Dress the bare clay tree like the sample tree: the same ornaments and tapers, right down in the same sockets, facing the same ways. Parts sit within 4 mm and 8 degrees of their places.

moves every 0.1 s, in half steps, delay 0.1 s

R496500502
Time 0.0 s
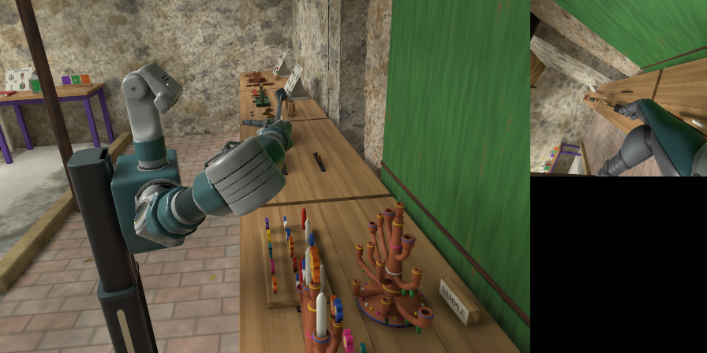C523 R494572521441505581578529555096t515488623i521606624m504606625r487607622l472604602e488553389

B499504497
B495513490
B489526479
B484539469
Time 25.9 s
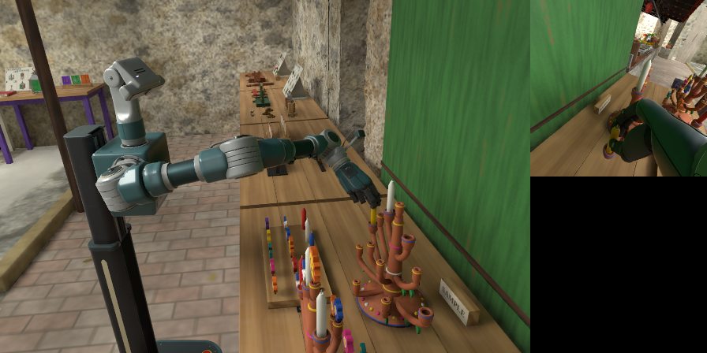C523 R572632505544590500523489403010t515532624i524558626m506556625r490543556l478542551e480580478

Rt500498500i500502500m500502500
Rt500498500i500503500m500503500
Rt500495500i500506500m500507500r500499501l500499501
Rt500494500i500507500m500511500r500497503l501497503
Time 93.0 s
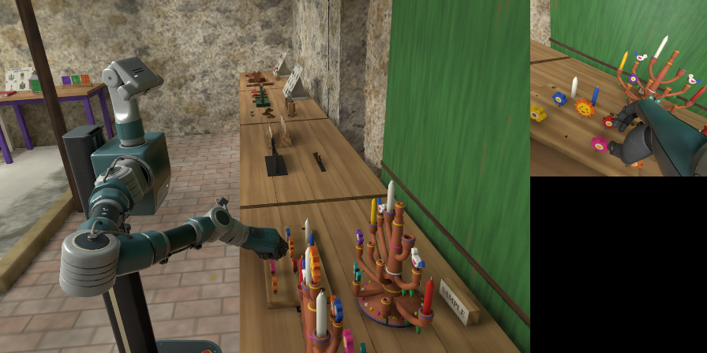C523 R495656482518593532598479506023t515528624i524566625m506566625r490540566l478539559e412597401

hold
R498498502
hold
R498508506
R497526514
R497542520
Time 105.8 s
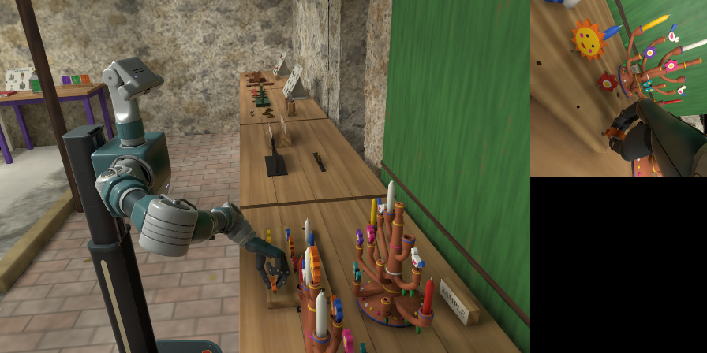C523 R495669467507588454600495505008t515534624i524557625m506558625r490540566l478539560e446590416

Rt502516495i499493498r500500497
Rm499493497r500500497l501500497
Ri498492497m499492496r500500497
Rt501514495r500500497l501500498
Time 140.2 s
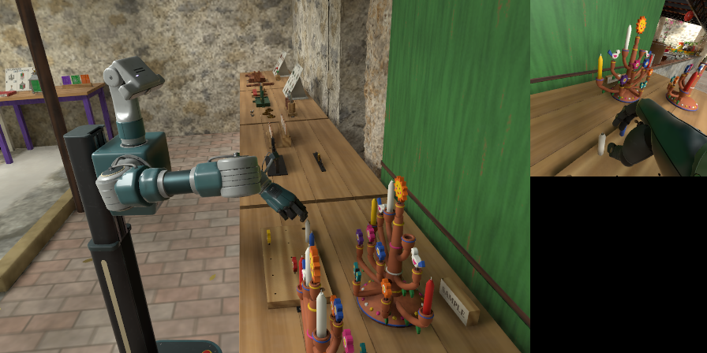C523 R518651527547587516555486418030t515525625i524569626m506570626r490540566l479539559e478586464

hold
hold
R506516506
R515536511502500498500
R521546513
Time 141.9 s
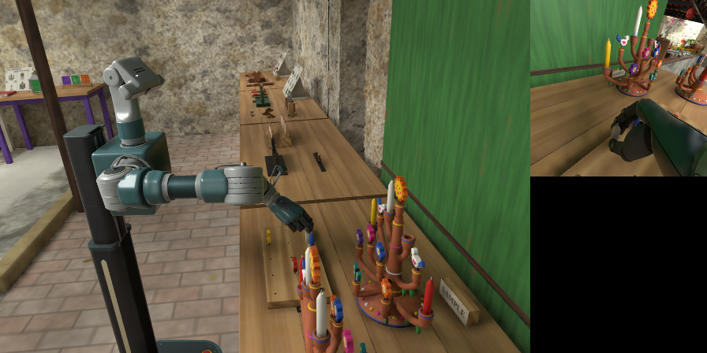C523 R524664530547586517555486417012t515532625i524560626m506560626r490540566l479539559e480594468

Rt500500499i500499499m500494499
Rt500505498i499496498m500498498
Rt501511497i499495498m500497498r500500498l500500499
Rt501514496i499494498m500497498r500500497l501500497
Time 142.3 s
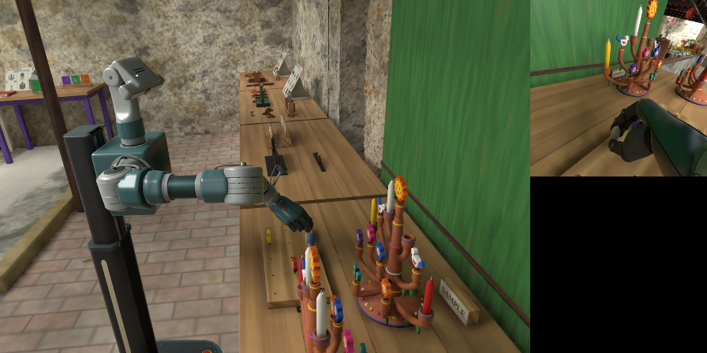C523 R524664530547586517555486417010t515532625i524557625m506556625r490540566l479539559e480594468

Rt501511497r500500497
Rr500500497l501501497
Rr500500497
Rr500500497l500500498
Rr500500497l500500498
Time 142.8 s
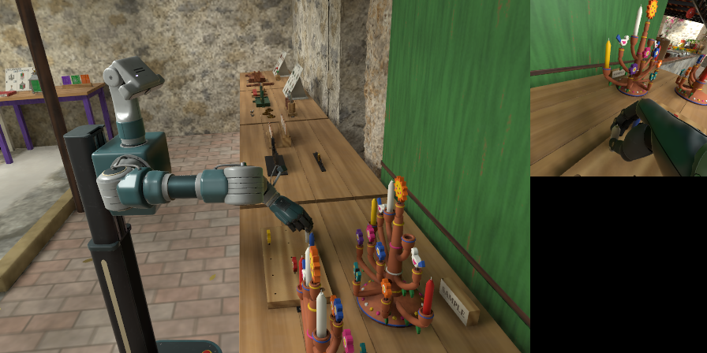C523 R524664530547586517555486417009t515533624i524558626m507557626r490540561l479540555e480594468

R500496502t501511497l500500498
R500478502m499495498r500501497l500501498
R500458500l500501498
R501448492t502512497
R507446478r500501499l500501499
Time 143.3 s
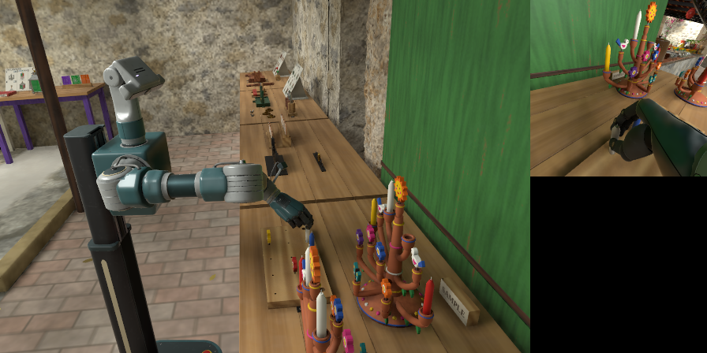C523 R525660530547586517555486417009t515533624i524558626m506557625r490541557l479541552e480591468

R519446453498500502500i499493498
R531444432
R535444420t501512496i498493498r499501499
R535442418500500502500
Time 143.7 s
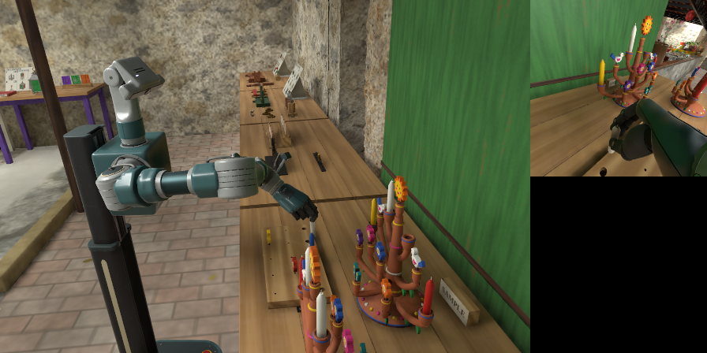C523 R528649521547587516555486418008t515534625i525558626m506557625r490542557l478541551e476584458

R535440418t501513496
R535440418i498492497
R535440418
R535440418498502502500
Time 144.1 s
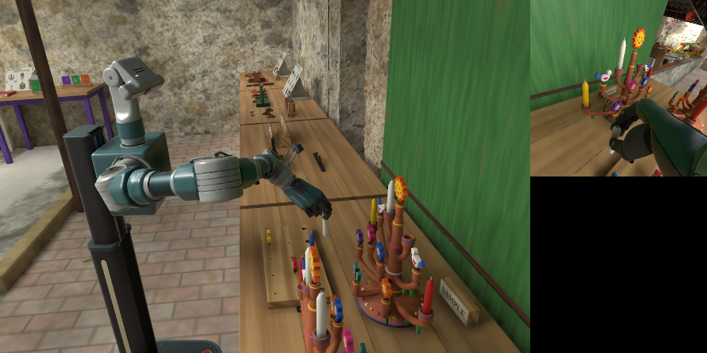C523 R536637503546587517555487418008t515534624i524558626m506557625r490542556l478542551e468578443

R535440418
R537440418
R535442418
R535442418500500500500
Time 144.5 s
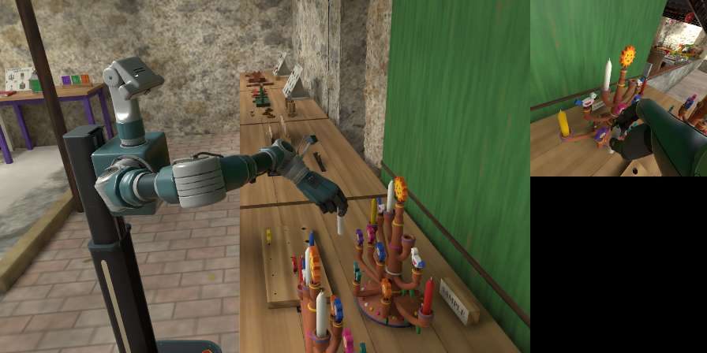C523 R544624485545588516555487417008t515534624i524558626m506557625r490542556l478542551e460574433

R535440418500500502500
R535440418
R535440420e479486487
R535442418498502500500
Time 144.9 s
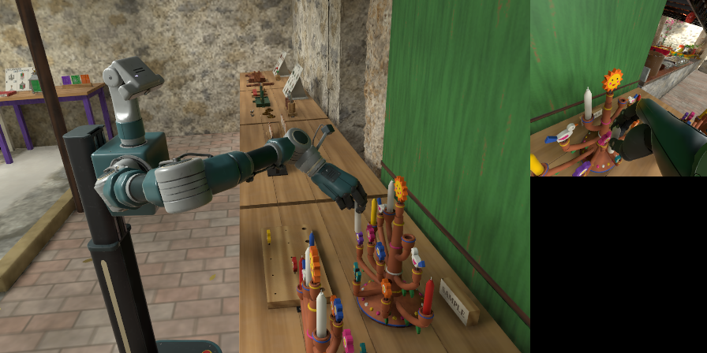C523 R552613468543589516555488418008t515534624i524558626m506557625r490542556l478542551e454572427

R537440420498502502500
R541444425
R556454440
R567470456
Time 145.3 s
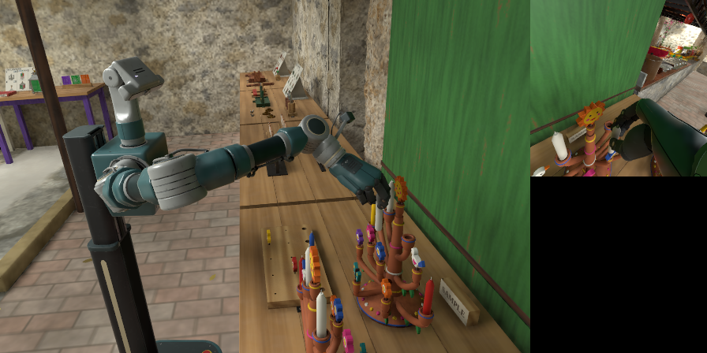C523 R561601451542589515555488417008t515534624i524558626m506557625r490542556l478542551e452570427

R560488474
R541502485
R519506491
R506502496
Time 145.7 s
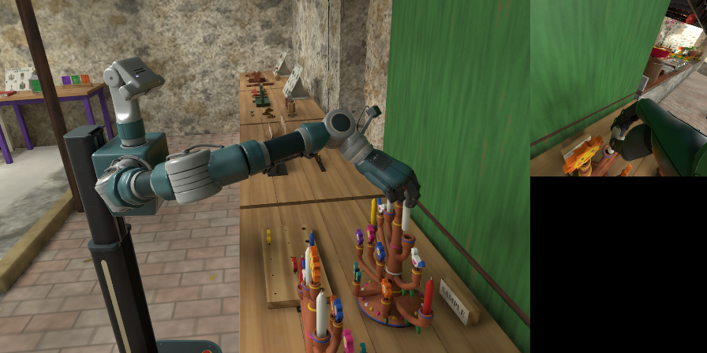C523 R573598443542589515555488417008t515534624i524558626m506557625r490542556l478542551e459571434

hold
hold
hold
hold
hold
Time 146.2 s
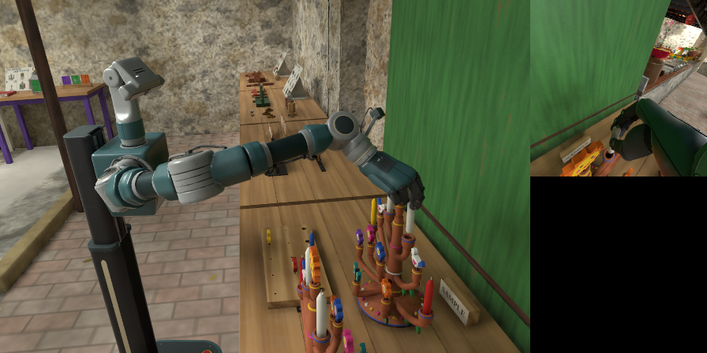C523 R574598443543589515555488417008t515534624i524558626m506557625r490542556l478542551e459571434

hold
R496498504
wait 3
R498506504502500500500
R500514504
R500518504502500500500
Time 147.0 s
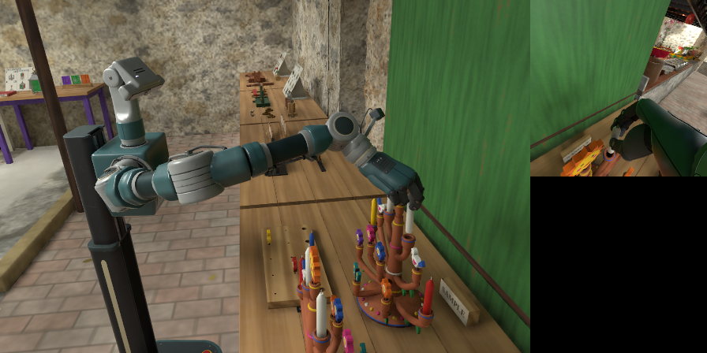C523 R574599443543589516555489417008t515534624i524558626m506557625r490542556l478542551e459571434

R498518504
R496518504
R496516502
R498510502
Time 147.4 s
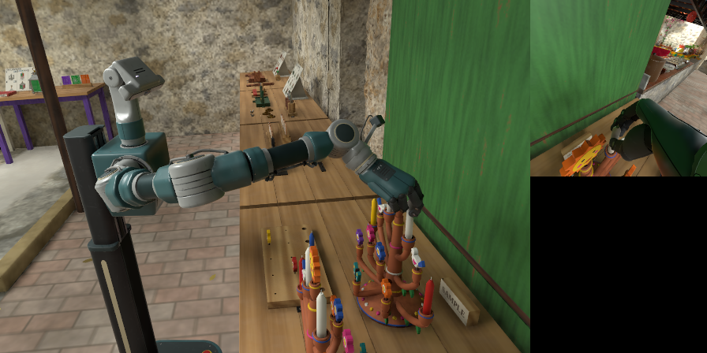C523 R574603443543589516555489417008t515534624i524558626m506557625r490542556l478542551e459573433

hold
hold
hold
R498502504
R498508504
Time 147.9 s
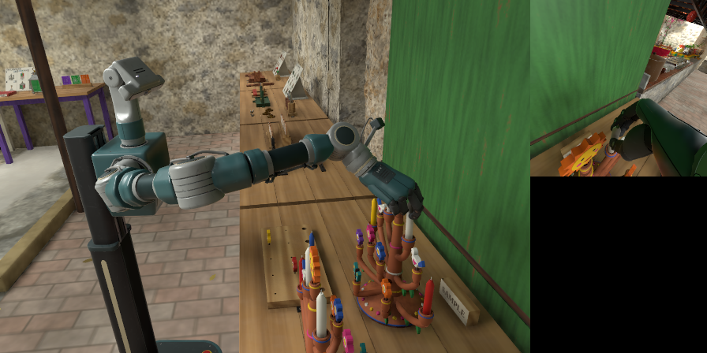C523 R574604443543589516555489417008t515534624i524558626m506557625r490542556l478542551e459574433

R498512502
R496512502t502510497i499494498m500496498
Rt501503499i500498499m500499499
Rt500499500i500501500m500501500
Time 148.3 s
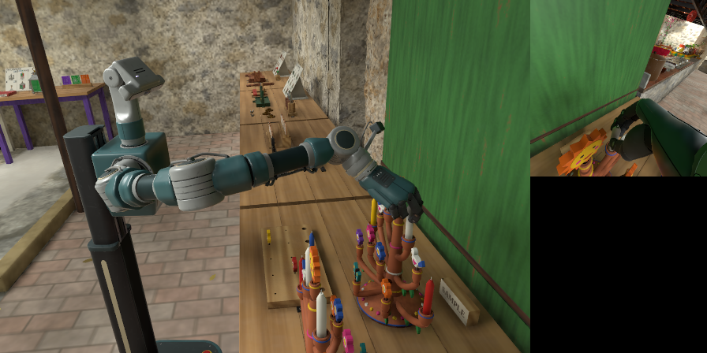C523 R574607443542589516555489417009t515534625i524558626m506557625r490542556l478542551e459575433

Rt500499500i500501500
Rt500499500i499502500m500502500
Rt500498500i500502500m500503500
Rt500495500i500507500m500507500r500499501l500499501
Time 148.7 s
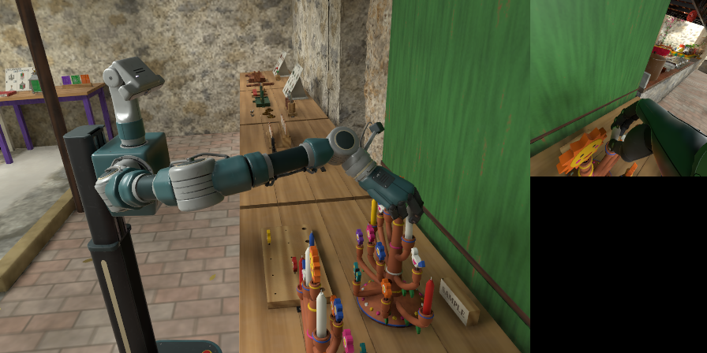C523 R574607443543589516555489417013t515532625i524560626m506559625r490542556l478542551e459575432

Rt500493500i500509500m500509500r501497503l500499504
Rt500495500i500507500r500499506l500499503
Ri500503500r500499505l501499505
Rm501501500l501499504
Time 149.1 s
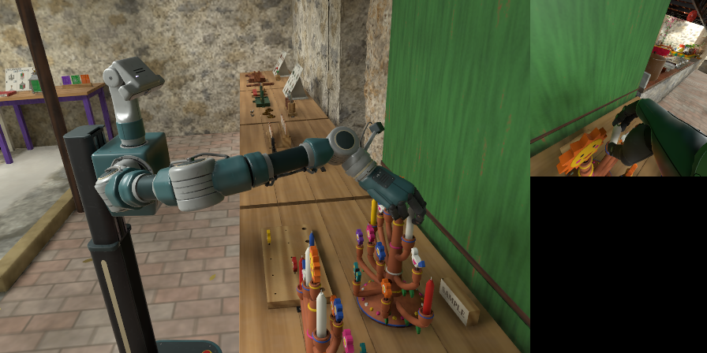C523 R574607443543589516555489417028t514525625i524569626m506568625r490540561l478540554e459575432

Rr500500502l501499504
Rr500500502l500500502
Rr500500502l500500502
Rr500500502
Rr500500502
hold
R496496502
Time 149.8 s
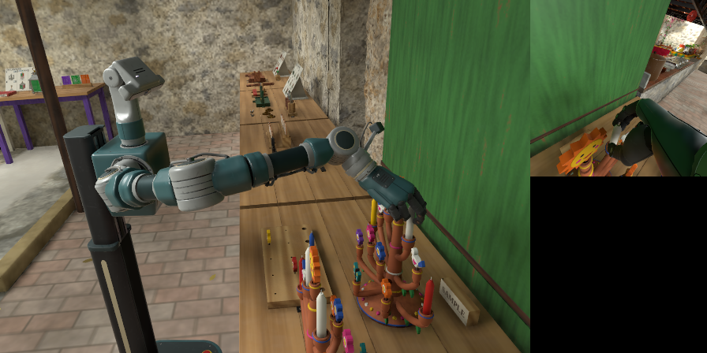C523 R574607443543589516555489417029t514525625i524569626m507568625r490540566l478539560e459575432

R488480499
R478462497t501498500i500501500m500502500
R468452494t501493500i500507500m500508500
R458458495496498500500t500488500i500512500m500513500
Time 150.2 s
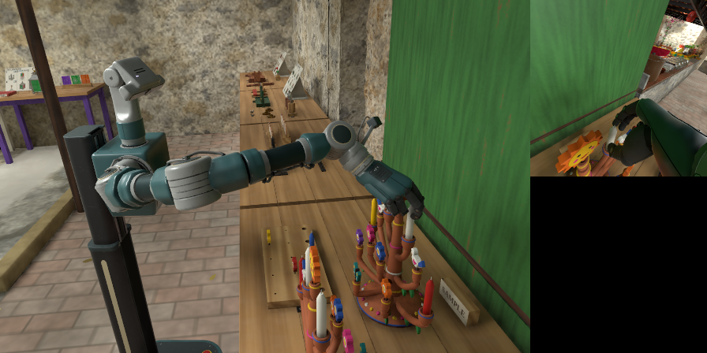C523 R572602442543589516555489417031t515524625i524569626m507569625r490540566l478539560e458573431

R438476502486496499500t500486500i500515500m500515500
R415492508474492496500
R397504513468490496500e431494445
R389508517466490496500
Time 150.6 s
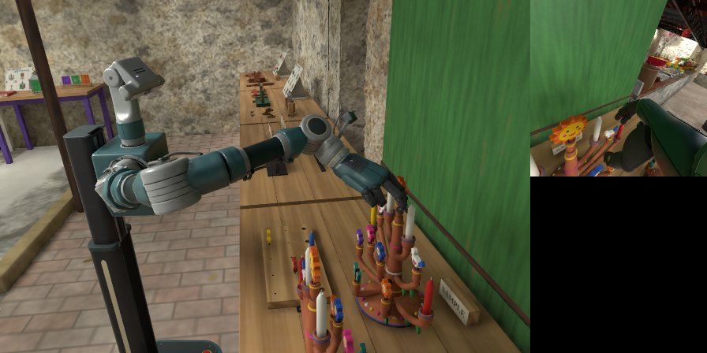C523 R558598442544589507557478421061t515509625i524585626m507585625r490540566l478539560e449571424

R391510517466490496500
R401510515468490496500
R425508513476492498500
R451504509484494499500
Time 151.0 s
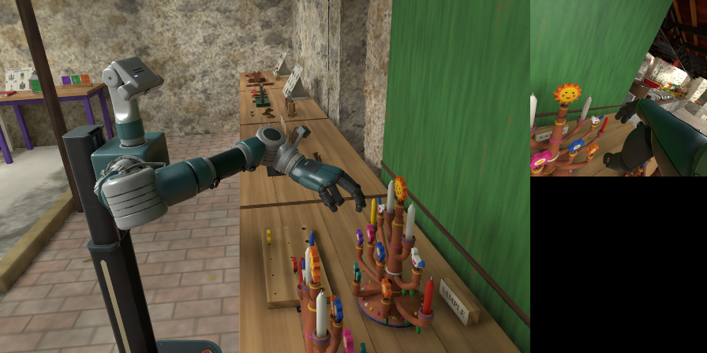C523 R536600444548587489561458433062t515509625i524586626m507586625r490540566l478539560e435571414

R476502506
R488502503
hold
hold
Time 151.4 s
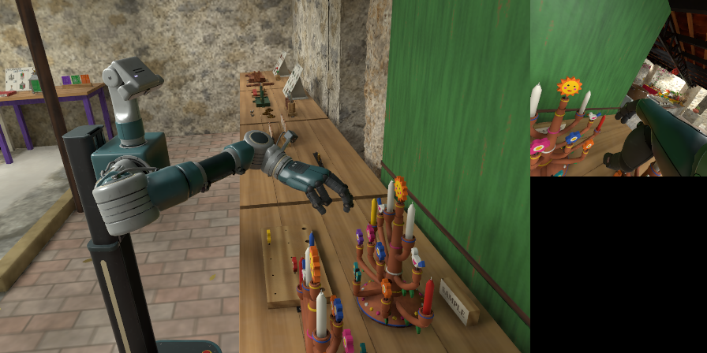C523 R532600444548586486562455436062t515509625i524586626m507586625r490540566l478539560e431573411

hold
hold
R498498504
hold
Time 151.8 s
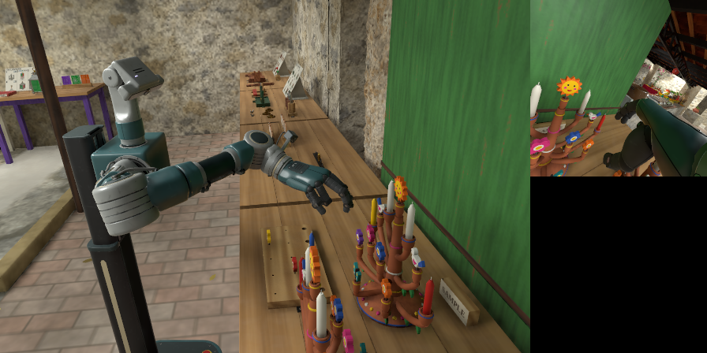C523 R532600444548587486562455436062t515509625i524586626m507586625r490540566l478539560e431573411

hold
hold
hold
hold
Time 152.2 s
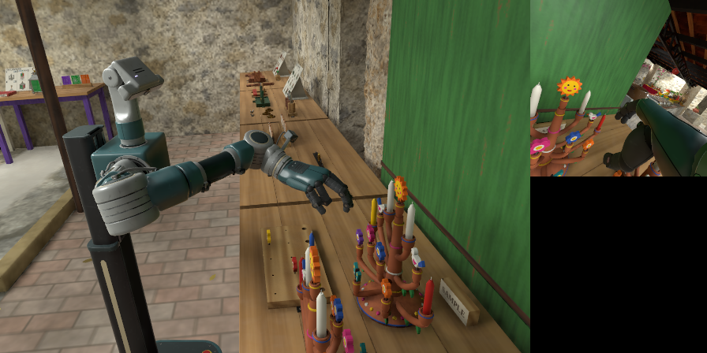C523 R532600445548587486562455436062t515509625i524586626m507586625r490540566l478539560e431573411

done
